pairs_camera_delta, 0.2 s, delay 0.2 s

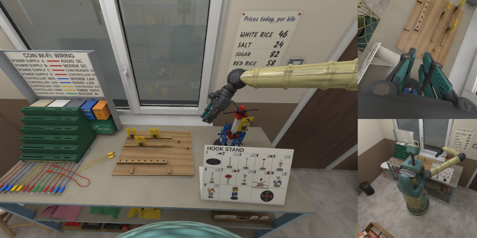R 147 -6 685, -46 72 53, -13 -64 76, 18. Base. Camera 772, 0 -78 -63

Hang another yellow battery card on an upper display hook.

position x=-118 y=+20 z=+49 rotation rx=+0.5 ry=+1.3 rz=+2.5 | base forward=+0 left=+0 turn_left=+0.0
